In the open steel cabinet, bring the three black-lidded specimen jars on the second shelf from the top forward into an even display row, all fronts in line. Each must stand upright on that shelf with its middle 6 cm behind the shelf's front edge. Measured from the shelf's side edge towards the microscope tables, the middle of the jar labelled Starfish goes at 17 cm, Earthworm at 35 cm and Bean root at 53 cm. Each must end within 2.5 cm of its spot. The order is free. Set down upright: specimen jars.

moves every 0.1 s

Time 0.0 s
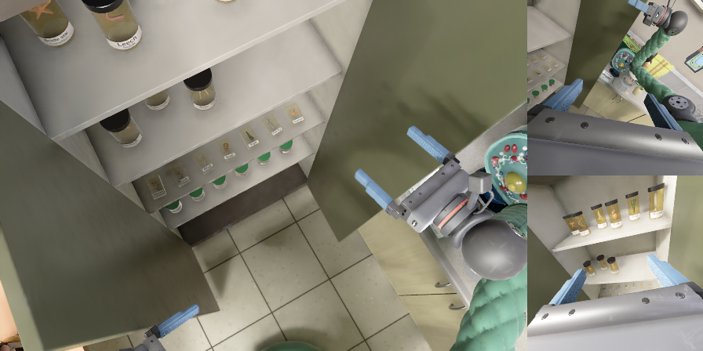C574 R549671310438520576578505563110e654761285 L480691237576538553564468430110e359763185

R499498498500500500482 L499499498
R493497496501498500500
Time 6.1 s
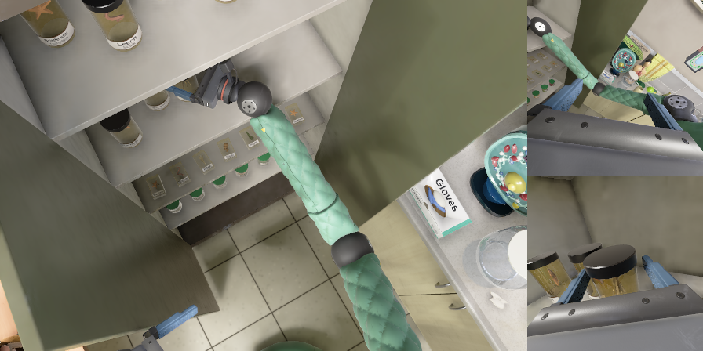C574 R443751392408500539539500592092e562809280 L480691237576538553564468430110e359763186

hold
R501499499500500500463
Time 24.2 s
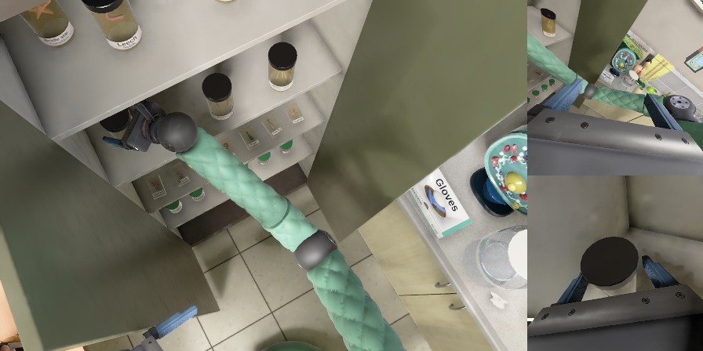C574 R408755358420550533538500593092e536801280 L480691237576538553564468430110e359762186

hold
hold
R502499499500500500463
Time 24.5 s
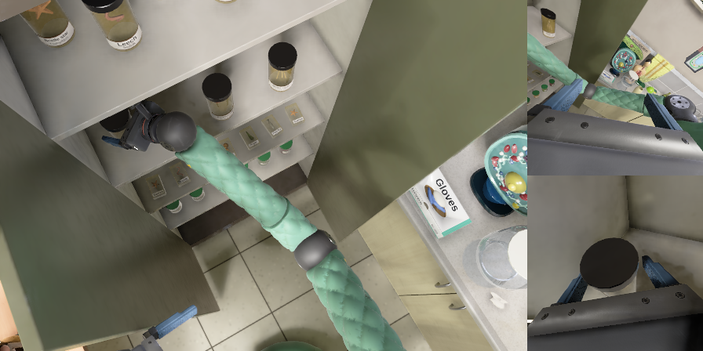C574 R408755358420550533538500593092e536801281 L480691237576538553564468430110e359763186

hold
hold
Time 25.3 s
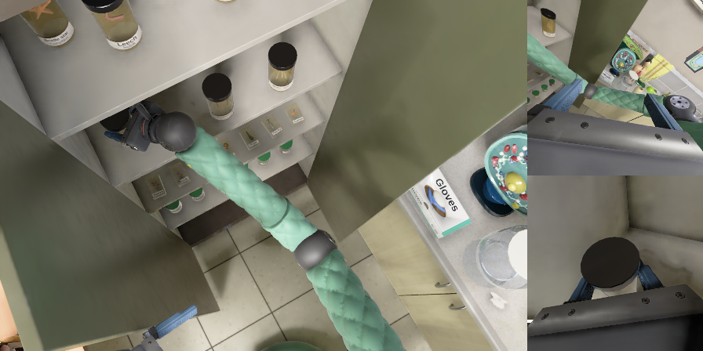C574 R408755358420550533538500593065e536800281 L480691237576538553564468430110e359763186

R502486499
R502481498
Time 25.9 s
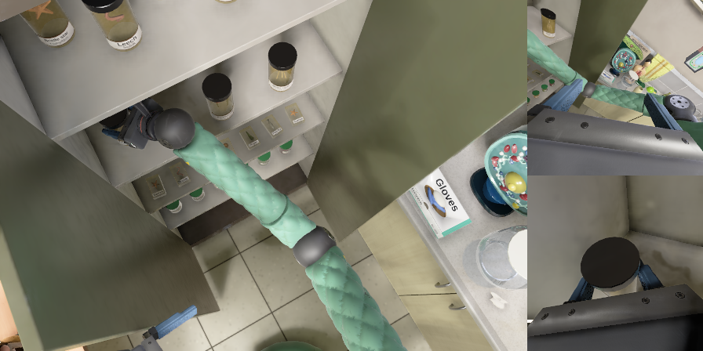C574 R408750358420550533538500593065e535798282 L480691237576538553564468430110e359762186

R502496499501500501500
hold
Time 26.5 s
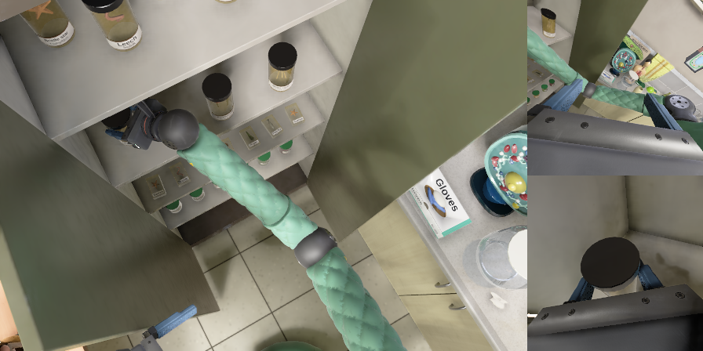C574 R410750358420550533538500593065e537800282 L479691237576538553564468430110e359762186

R537498494500491501500
R537500494501490501500
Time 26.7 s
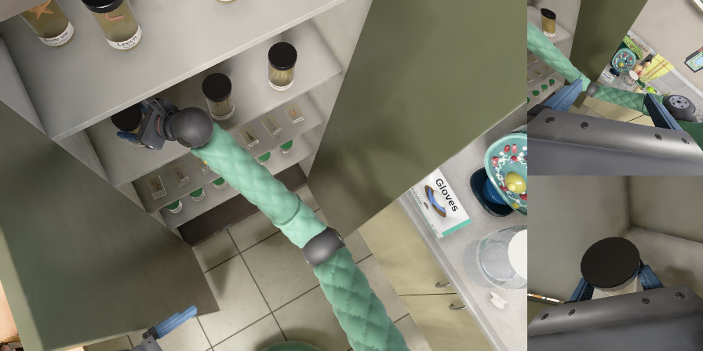C574 R418751356418550527531500595065e544802283 L480691237576538553564468430110e359762186

R532504495501492501500
R524506496500495500500e513507498
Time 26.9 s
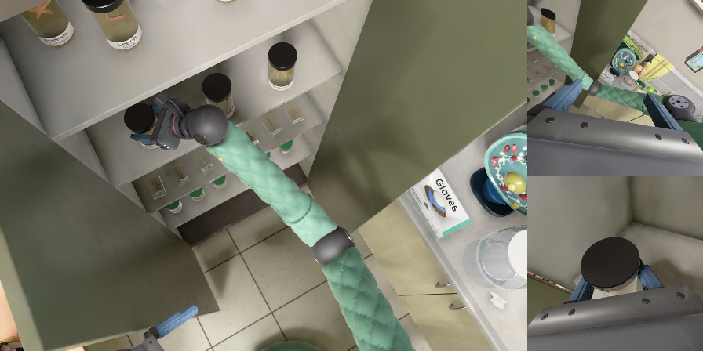C574 R425752355416549522525500597065e550804283 L480691237576538553564468430110e359762186

R514505496500497500500
R506504497
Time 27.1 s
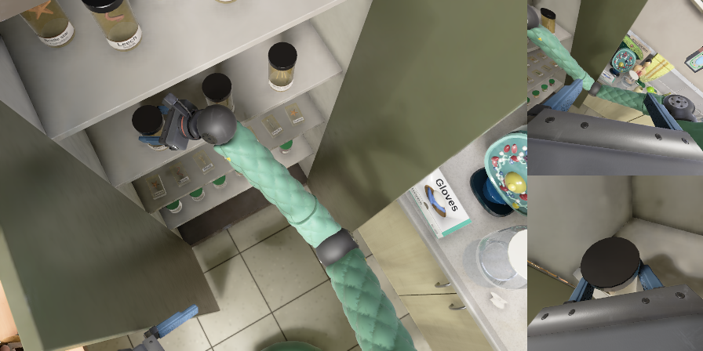C574 R428754355416550520523500597065e551805282 L480691237576538553564468430110e359763186

R503501498
R503499499
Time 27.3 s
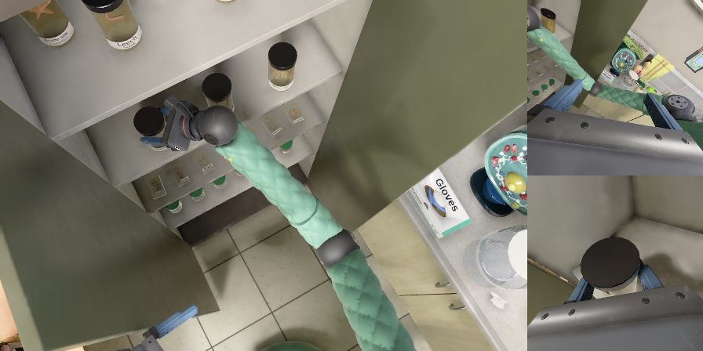C574 R428755355416550519522500597065e552806282 L480691237576538553564468430110e359762186

hold
R502499500
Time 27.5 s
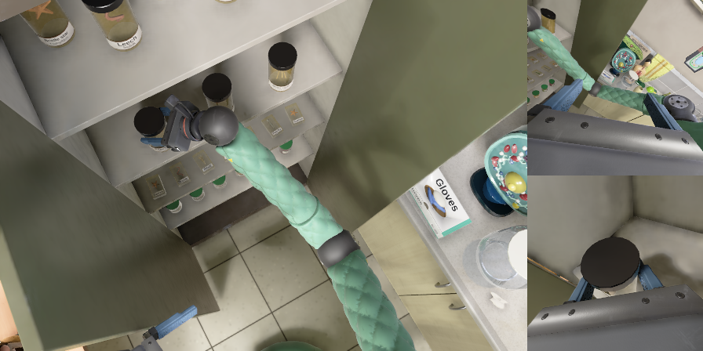C574 R429755354415550519522500597065e552806282 L480691237576538553564468430110e359763186

hold
R503496500
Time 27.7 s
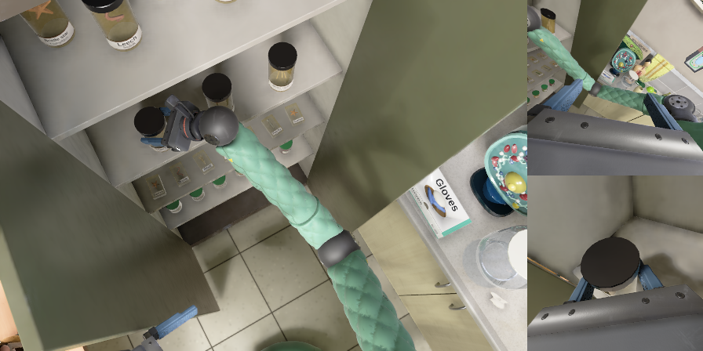C574 R429755354415550519522500597065e552806282 L480691237576538553564468430110e359763186

hold
hold
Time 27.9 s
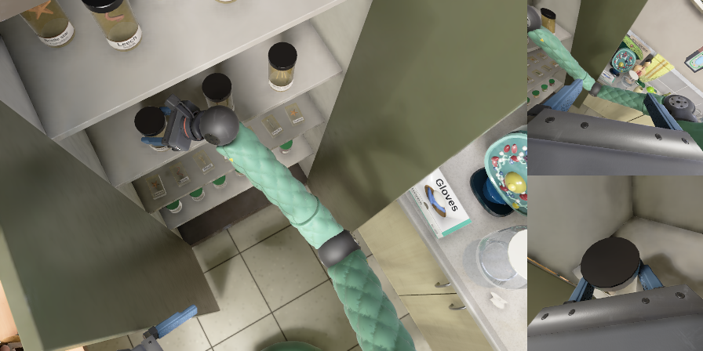C574 R429755355415550519522500597065e553806282 L480691237576538553564468430110e359763186

hold
R503495498
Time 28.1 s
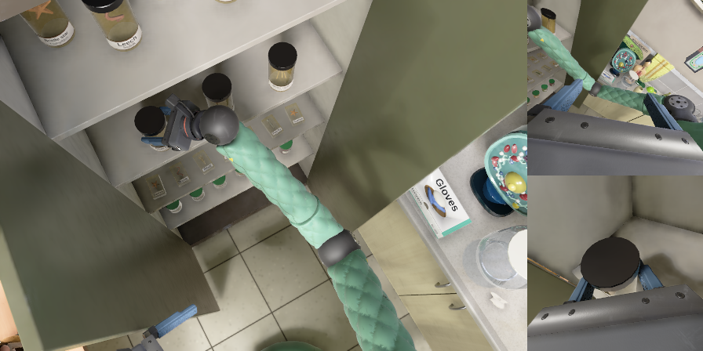C574 R429755355415550519522500597065e553806282 L480691237576538553564468430110e359763186

hold
hold
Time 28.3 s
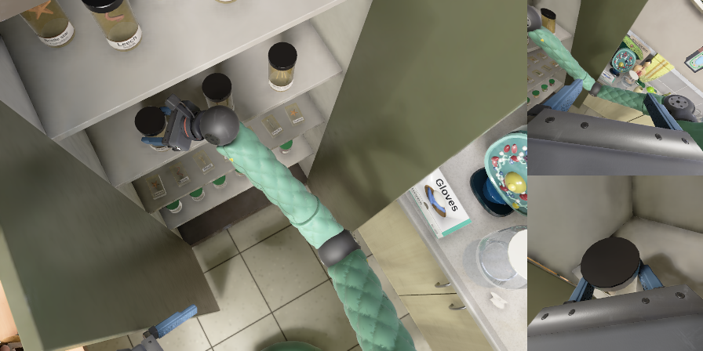C574 R429755355415550519522500597065e553806282 L480691237576538553564468430110e359763186

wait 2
R501498499500500500529
hold
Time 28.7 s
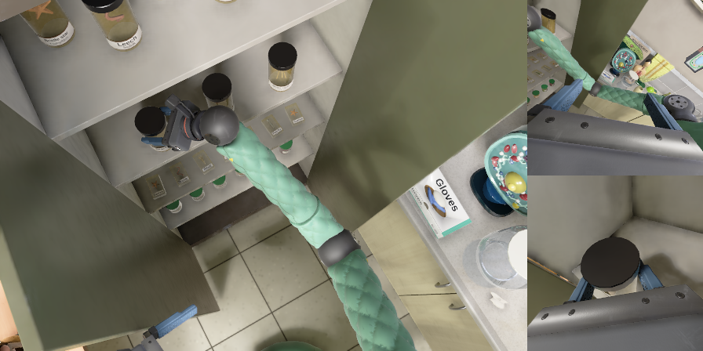C574 R429755355416550519522500597065e553806282 L480691237576538553564468430110e359762186

hold
hold
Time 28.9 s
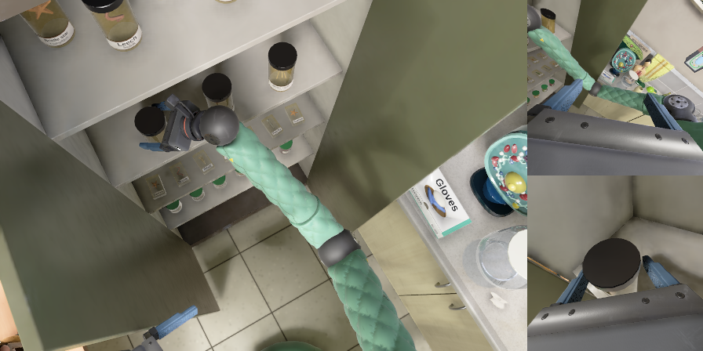C574 R429754354415550519522500597093e553805282 L480691237576538553564468430110e359763186

hold
hold
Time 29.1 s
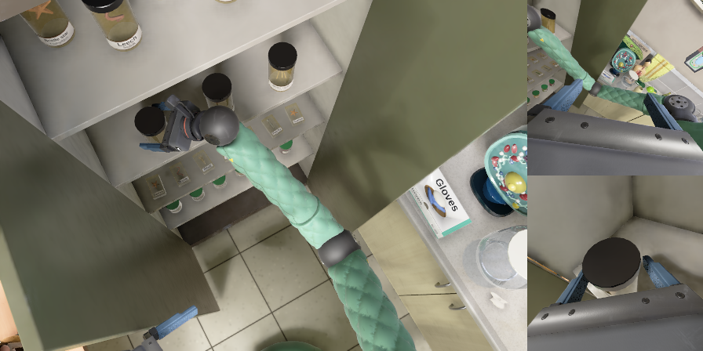C574 R429755354416550519522500597094e553806282 L480691237576538553564468430110e359763186

R504499499
R508499497500502500500
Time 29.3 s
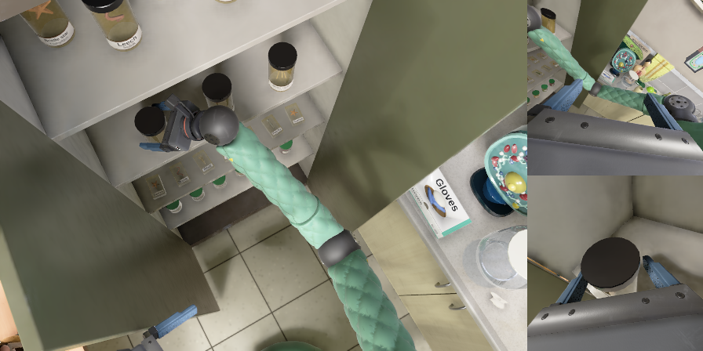C574 R429755354416550519522500597094e553806282 L480691237576538553564468430110e359763186

R516497494500504500500
R525493489500505500500
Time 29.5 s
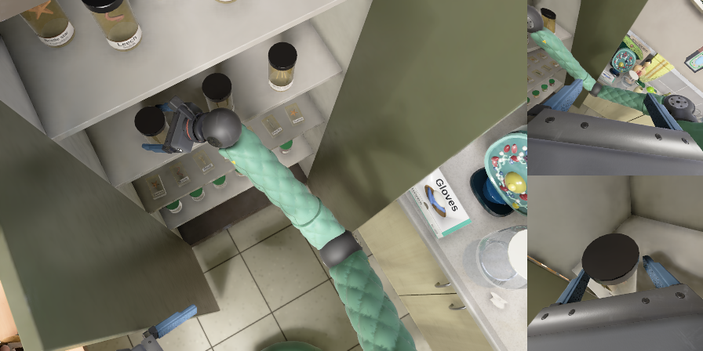C574 R431755354416550521524500597094e555807281 L480691237576538553564468430110e359763186

R532490482500506500500e515511493
R534489474500508500500e516514489
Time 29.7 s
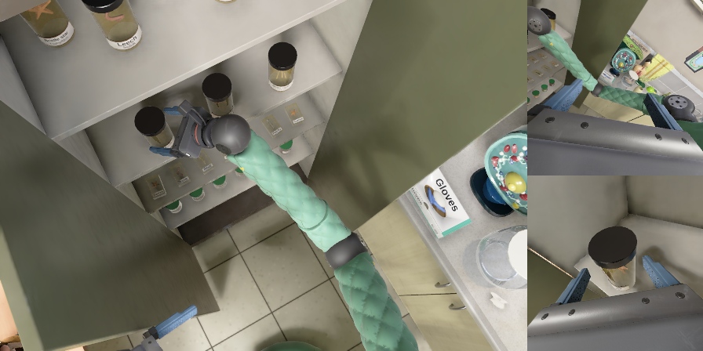C574 R438753350417550525529500596094e559809280 L480691237576538553564468430110e359763186

R532488467500508500500e515515488
R530487465500507500500e514513489
